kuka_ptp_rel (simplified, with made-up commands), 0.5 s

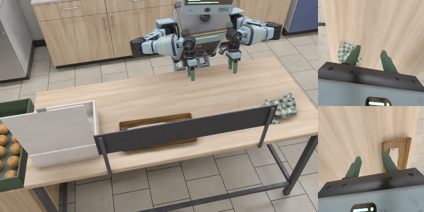R joints 140 46 -87 113 96 -94 -22, 496 -200 228, 26 1 -97, 97 -1 26, 56. L joints 137 23 -83 103 93 -98 -10, 498 61 228, 26 1 -97, -97 1 -26, 56. Torso joints 363. Base. Camera 1800 -659 1386, -69 13 -71, 23 97 -3

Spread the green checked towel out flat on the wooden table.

R: PTP_REL {A1 -0.03, A2 0.24, A3 0.02, A4 0.10, A5 0.00, A6 0.05, A7 -0.12}
L: PTP_REL {A1 0.05, A2 -0.23, A3 -0.02, A4 -0.12, A5 0.01, A6 -0.05, A7 0.09}
SET_base({forward -2.7, left 75.2, turn_left 0.11})
